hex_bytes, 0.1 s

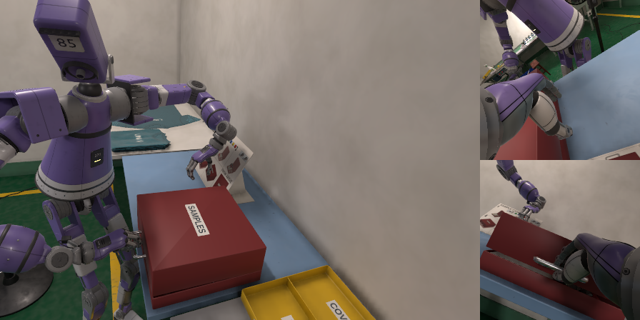R -280 721 762, 51 70 51, 67 -69 28, 5, tips 15 36 125, 24 57 126, 6 57 125, -10 40 66. L -111 637 1138, 0 100 -1, 88 0 48, 67, tips 15 -6 124, 21 -88 125, 4 -87 125, -12 -88 121. Base. Camera 806, 4 44 90, 99 -10 0

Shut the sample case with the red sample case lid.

7F47E0817800800800FFF8008008008008008008008008008008008008008008008008008004EF800800800800800800800800800800800800800800800
